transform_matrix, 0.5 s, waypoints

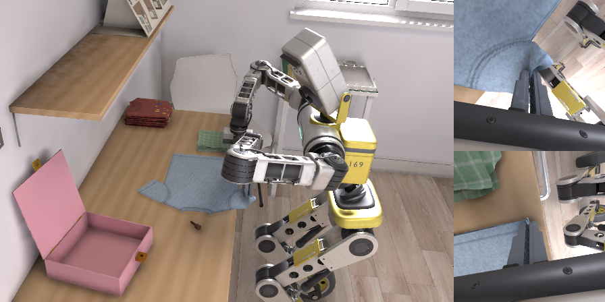R 319 -171 18, 0 1 -100, -100 4 0, 3. L 273 60 22, -1 0 -100, -90 -44 1, 5. Base. Camera 347 1376 1002, 1 -85 -53, -100 -4 6
right matrix: -0.043 -0.999 0.002 0.319 -0.999 0.043 0.007 -0.171 -0.007 -0.002 -1.000 0.018; gripper: 0.003
left matrix: 0.442 -0.897 -0.009 0.273 -0.897 -0.442 -0.001 0.060 -0.003 0.008 -1.000 0.022; gripper: 0.005
base: 0.000 0.000 0.000

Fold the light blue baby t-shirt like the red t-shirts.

right matrix: -0.044 -0.999 -0.001 0.322 -0.999 0.044 -0.002 -0.170 0.002 0.001 -1.000 0.026; gripper: 0.005
left matrix: 0.379 -0.926 -0.009 0.278 -0.926 -0.379 -0.001 0.060 -0.002 0.008 -1.000 0.040; gripper: 0.006
